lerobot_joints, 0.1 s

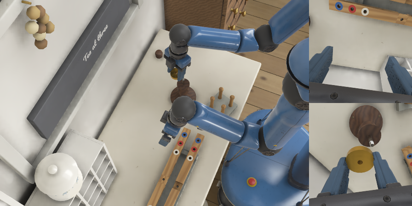R joints -30 23 87 4 -105 -37, 515 50 860, 4 10 -99, -93 37 0, 44. L joints 15 -2 127 4 -111 -13, 431 296 897, 25 0 -97, 0 100 0, 94. Torso joints 662. Base. Camera 157 808 2239, 24 -39 -89, -90 -42 -6
{"right_j1.pos": -29.7, "right_j2.pos": 23.4, "right_j3.pos": 86.7, "right_j4.pos": 4.1, "right_j5.pos": -105.0, "right_j6.pos": -37.3, "right_grip.pos": 47, "left_j1.pos": 15.2, "left_j2.pos": -2.0, "left_j3.pos": 127.0, "left_j4.pos": 3.8, "left_j5.pos": -111.1, "left_j6.pos": -13.2, "left_grip.pos": 100, "t1.pos": 661.9, "forward.pos": 0.0, "left.pos": 0.0, "turn_left.pos": 0.0}

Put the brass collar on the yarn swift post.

{"right_j1.pos": -29.9, "right_j2.pos": 22.9, "right_j3.pos": 87.4, "right_j4.pos": 4.2, "right_j5.pos": -105.1, "right_j6.pos": -37.3, "right_grip.pos": 37, "left_j1.pos": 15.2, "left_j2.pos": -2.0, "left_j3.pos": 127.0, "left_j4.pos": 3.8, "left_j5.pos": -111.1, "left_j6.pos": -13.2, "left_grip.pos": 100, "t1.pos": 661.9, "forward.pos": -0.1, "left.pos": 0.1, "turn_left.pos": 0.0}
